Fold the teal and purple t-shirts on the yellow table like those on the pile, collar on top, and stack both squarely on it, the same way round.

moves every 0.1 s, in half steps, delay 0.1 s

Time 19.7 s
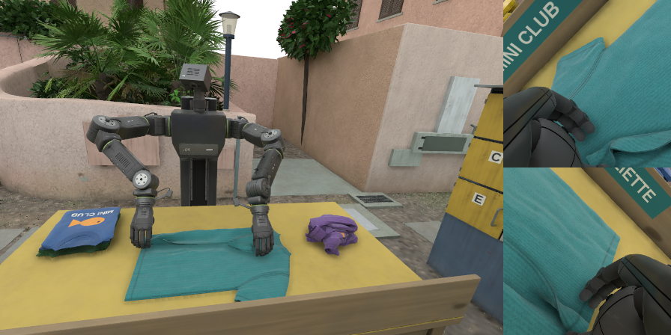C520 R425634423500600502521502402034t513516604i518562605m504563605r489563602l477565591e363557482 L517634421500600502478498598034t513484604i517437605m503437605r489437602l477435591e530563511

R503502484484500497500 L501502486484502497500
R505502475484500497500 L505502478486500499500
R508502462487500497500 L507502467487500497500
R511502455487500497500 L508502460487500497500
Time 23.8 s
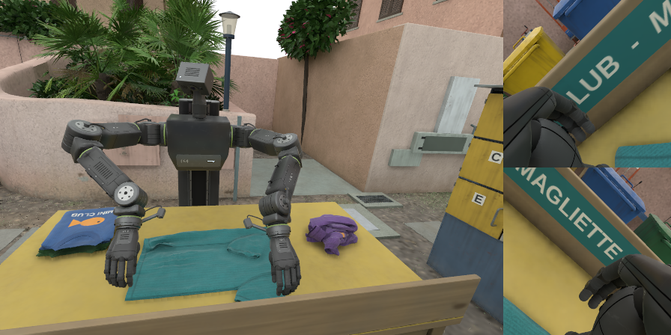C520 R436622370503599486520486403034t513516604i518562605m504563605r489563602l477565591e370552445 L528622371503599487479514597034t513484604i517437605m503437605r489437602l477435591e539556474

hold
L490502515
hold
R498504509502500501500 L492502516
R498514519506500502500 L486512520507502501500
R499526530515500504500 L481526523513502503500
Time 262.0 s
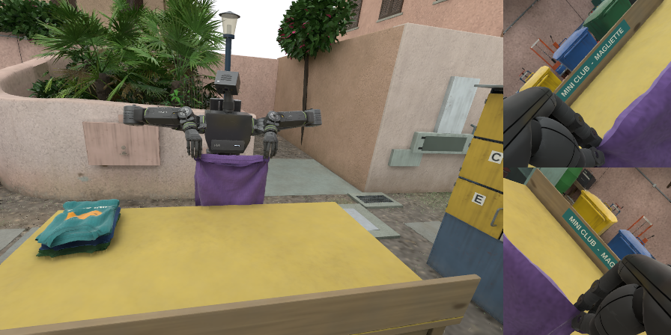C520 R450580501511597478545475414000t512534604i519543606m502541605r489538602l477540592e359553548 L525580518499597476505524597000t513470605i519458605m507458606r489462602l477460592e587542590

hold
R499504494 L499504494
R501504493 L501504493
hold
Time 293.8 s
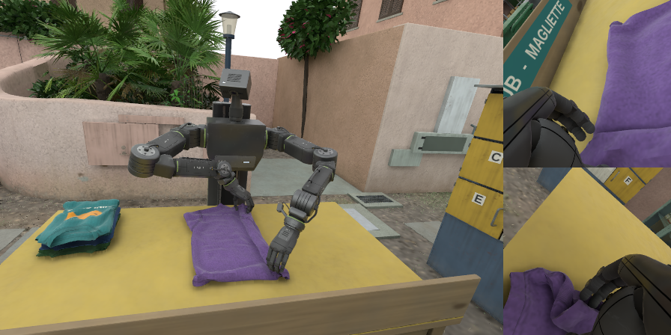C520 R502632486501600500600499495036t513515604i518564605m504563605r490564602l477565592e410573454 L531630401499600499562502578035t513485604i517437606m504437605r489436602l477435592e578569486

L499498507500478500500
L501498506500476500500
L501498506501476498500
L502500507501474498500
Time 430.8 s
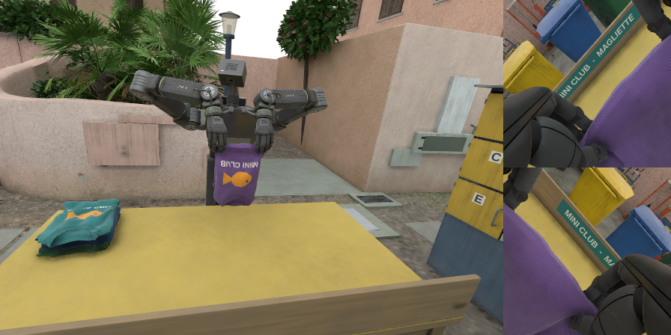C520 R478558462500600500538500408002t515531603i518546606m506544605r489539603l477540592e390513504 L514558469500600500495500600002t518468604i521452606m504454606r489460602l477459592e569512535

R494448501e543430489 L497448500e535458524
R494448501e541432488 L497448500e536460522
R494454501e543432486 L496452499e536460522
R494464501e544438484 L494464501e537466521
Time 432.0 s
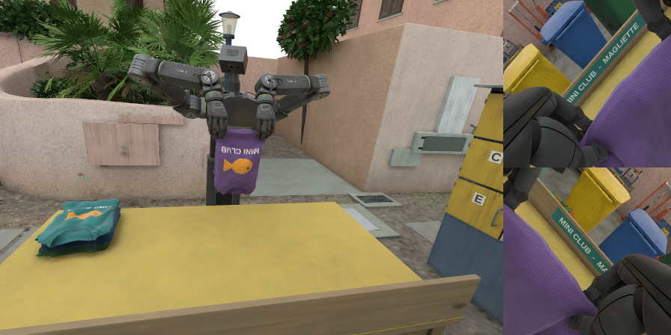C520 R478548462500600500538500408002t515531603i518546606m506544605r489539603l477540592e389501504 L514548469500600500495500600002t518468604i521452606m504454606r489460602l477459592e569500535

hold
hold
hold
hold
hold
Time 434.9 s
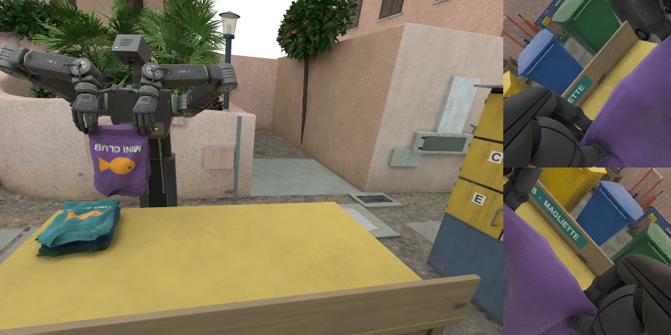C520 R377548441501600500538500408002t515531603i518546606m506544605r489539603l477540592e302497481 L412548449501600500495500600002t518468604i521452606m504454606r489460602l477459592e480504521

B499453500
B499459500
R487500497 B500466500
B500474500
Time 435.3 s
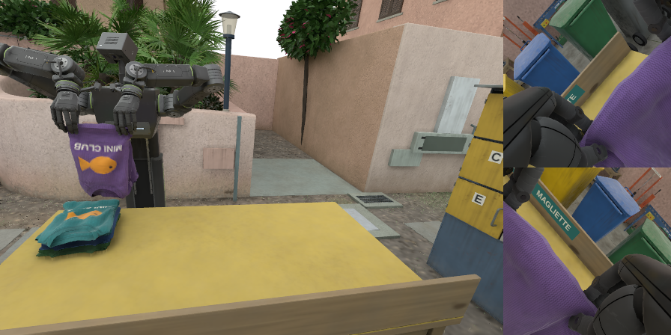C520 R361548438501600500538499408002t515531603i518546606m506544605r489539603l477540592e285497478 L396547446500600500495500600002t518468604i521452606m504454606r489460602l477459592e463503518

B500484500
B500493500
hold
hold
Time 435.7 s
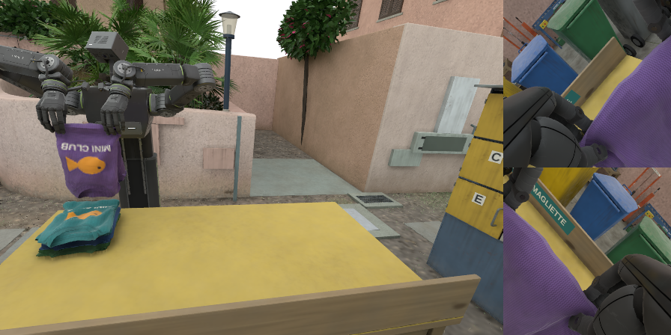C520 R358548437500600500538500408002t515531603i518546606m506544605r489539603l477540592e281497477 L393547445500600500495500600002t518468604i521452606m504454606r489460602l477459592e459504518

hold
hold
hold
hold
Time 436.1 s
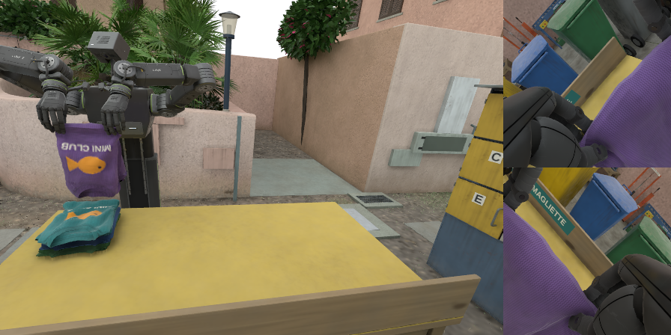C520 R357548437500600500538500408002t515531603i518546606m506544605r489539603l477540592e280497477 L393547445500600500495500600002t518468604i521452606m504454606r489460602l477459592e458503517

hold
hold
hold
hold
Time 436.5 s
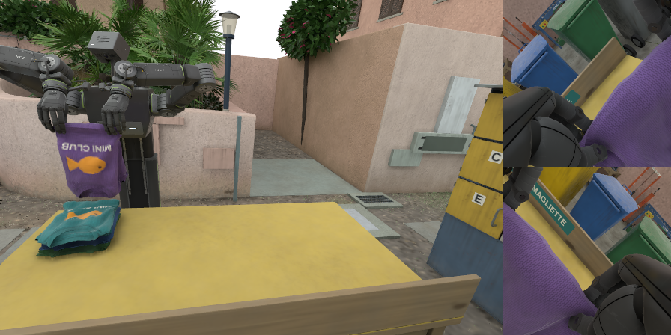C520 R358547437500600500538500408002t515531603i518546606m506544605r489539603l477540592e281497477 L393547445500600500495500600002t518468604i521452606m504454606r489460602l477459592e459503517

R502502504 L501502506
hold
hold
hold
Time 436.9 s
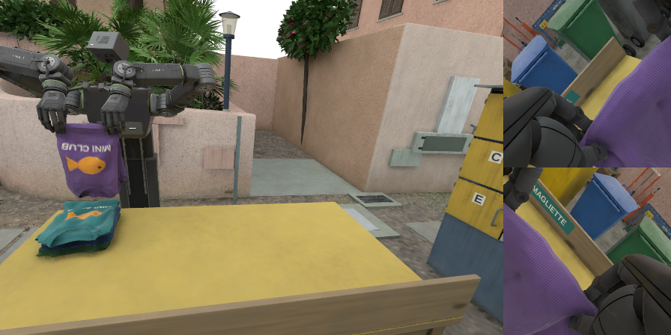C520 R358548438500600500538500408002t515531603i518546606m506544605r489539603l477540592e281497477 L393548445500600500495500600002t518468604i521452606m504454606r489460602l477459592e459503517

hold
hold
hold
hold
hold
hold
hold
L504500501
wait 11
R503500500
R500500487500498500500 L499502492500498500500
R495500472500496500500 L494502479500496500500
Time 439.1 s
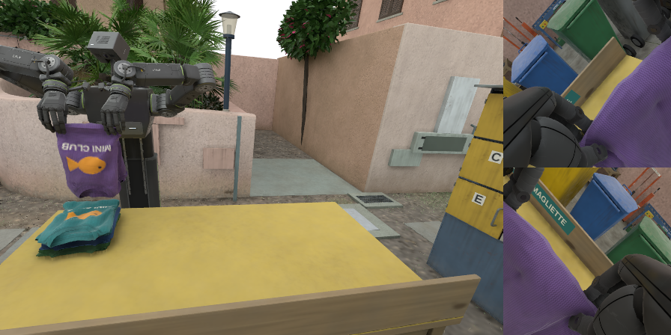C520 R358548438500600500538500408002t515531603i518546606m506544605r489539603l477540592e281497477 L393547445500600500495500600002t518468604i521452606m504454606r489460602l477459592e458503517

R491500454500494500500 L490502465500494500500
R489500444500494500500 L486500457500492500500
R491500436500492500500 L487500450499492502500
R492500431500490500500 L489500444499492502500
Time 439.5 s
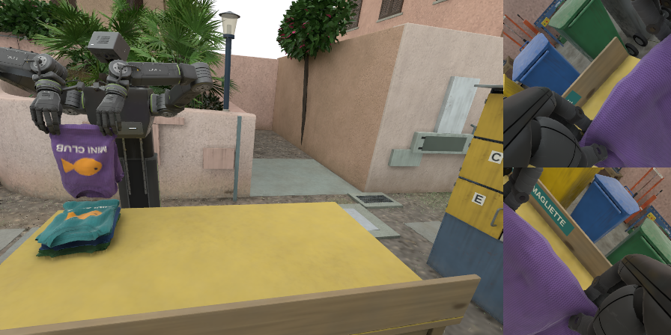C520 R356548430500600500541500409002t515531603i518546606m506544605r489539603l477540592e280500475 L391547439500600501492499600002t518468604i521452606m504454606r489460602l477459592e454503512

R496500427500490500500 L493502440497490500500
R500498422499490502500e483532489 L497502435498490499500
R504500420499490502500e495528488 L501502433498490499500
R511502418497490500500 L508502431500490500500
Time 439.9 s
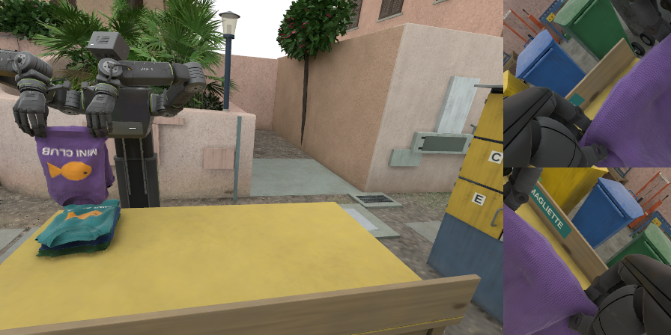C520 R355547420500600501545500411002t516531603i518546606m506544605r489539603l477540592e281503473 L389547431500600500488500599002t518468604i521452606m504454606r489460602l477459592e449504507

R519504417 L516506427e420508447
R526510415498496499500 L524510421e419516444
R532516415 L532516417e422522446
R533522416 L535522417
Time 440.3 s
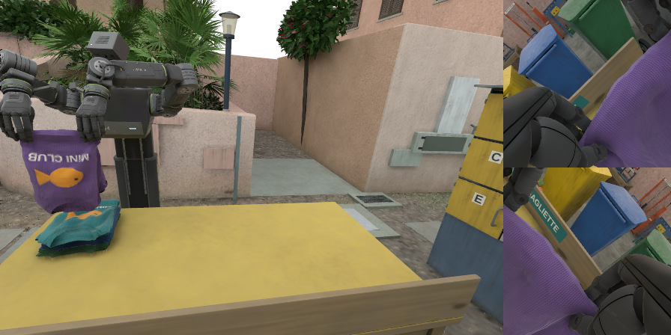C520 R357548405500600500549500413002t516531603i518546606m506544605r489539603l477540592e291507469 L391548417500600501484499599002t518468604i521452606m504454606r489460602l477459592e441507500

R534528421 L537528421
R532532430 L535534430
R528538440 L528538440
R522544451 L524544452
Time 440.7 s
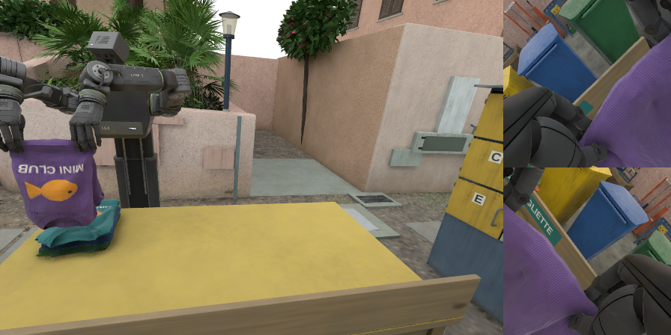C520 R362552392500600501550500413002t516531603i518546606m506544605r489539603l477540592e303514465 L396552404500600501483499599002t518468604i521452606m504454606r489460602l477459592e435513495

R517550460 L521550463
R515554469 L517554470
R513554475 L513556477
R511550480 L511552483
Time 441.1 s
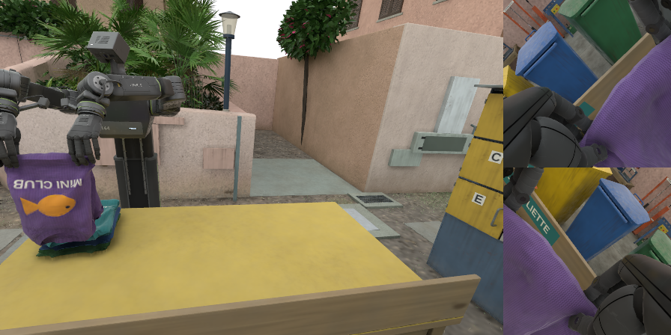C520 R365560386500600500550500413002t516531603i518546606m506544605r489539603l477540592e310521464 L398560398500600501483499599002t518468604i521452606m504454606r489460602l477459592e432519491

R507536488 L509538492
hold
hold
hold
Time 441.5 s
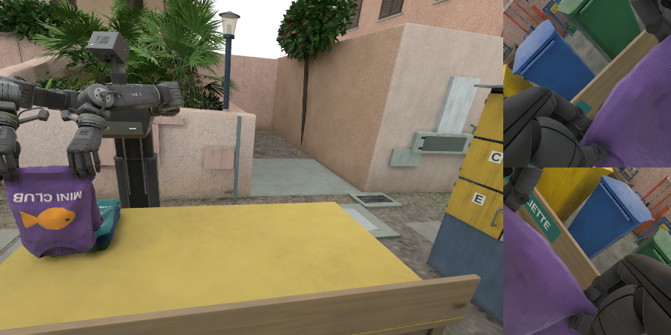C520 R365565383500600500550500413002t516531603i518546606m506544605r489539603l477540592e312524464 L399565395500600501483499599002t518468604i521452606m504454606r489460602l477459592e431522490

hold
hold
hold
R506500505
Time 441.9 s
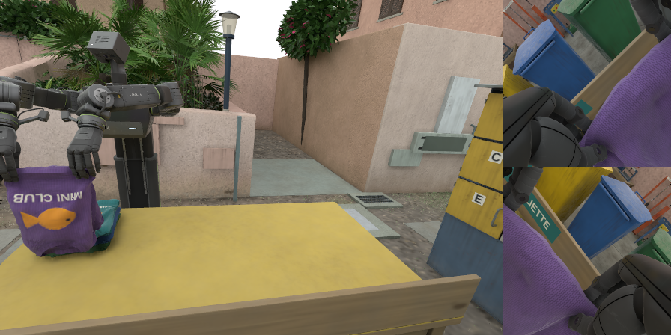C520 R365565383500600500549500413002t516531603i518546606m506544605r489539603l477540592e312524463 L399565395500600500483500599002t518468604i521452606m504454606r489460602l477459592e431522490

R509500508
hold
hold
hold
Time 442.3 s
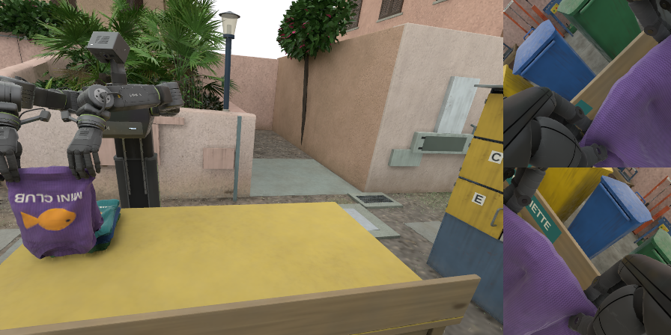C520 R366565384500600500549500413002t516531603i518546606m506544605r489539603l477540592e312524464 L399565395500600500483500599002t518468604i521452606m504454606r489460602l477459592e431522490

R503500503
hold
hold
hold
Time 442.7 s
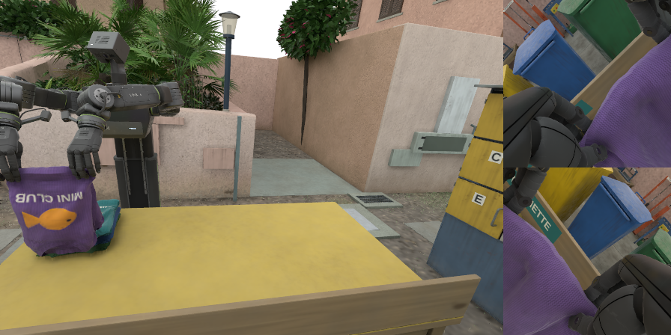C520 R366565384500600500549500413002t516531603i518546606m506544605r489539603l477540592e313524464 L399565395500600500483500599002t518468604i521452606m504454606r489460602l477459592e431522490

hold
hold
hold
hold
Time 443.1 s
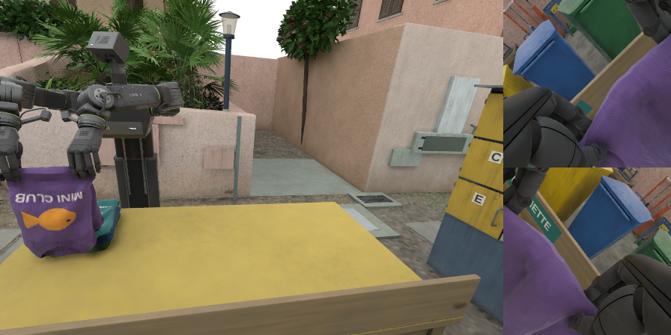C520 R366565384500600500549500413002t516531603i518546606m506544605r489539603l477540592e313524464 L399565395500600500483500599002t518468604i521452606m504454606r489460602l477459592e431522490

hold
hold
hold
hold
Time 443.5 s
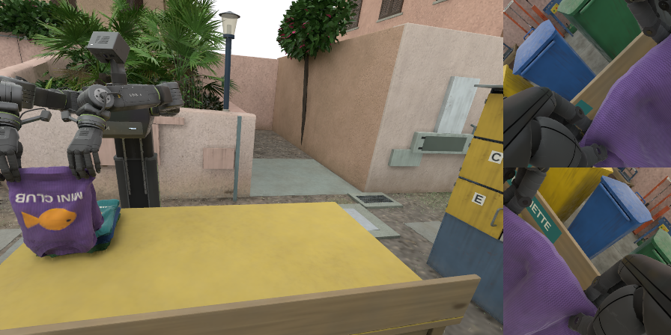C520 R366565384500600500549500413002t516531603i518546606m506544605r489539603l477540592e313524464 L399565395500600500483500599002t518468604i521452606m504454606r489460602l477459592e431522490

hold
hold
R500512503 L502512507
R499522502 L502524507
R496534502 L504536508
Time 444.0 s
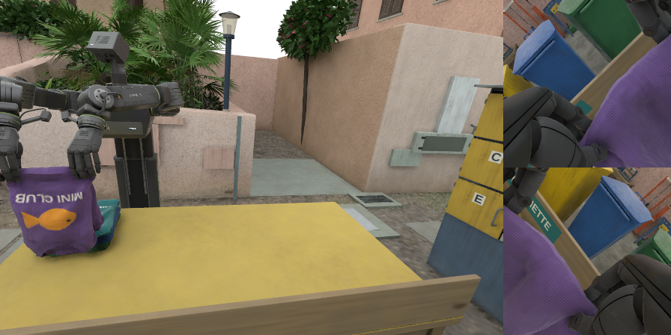C520 R366566384500600500549500413002t516531603i518546606m506544605r489539603l477540592e312524463 L399567395500600500483500599002t518468604i521452606m504454606r489460602l477459592e431522490

R496540502e468518495 L505542507e463512485
R495546503 L505544509497500500500
R495546506 L507542511
R494542511 L506540515
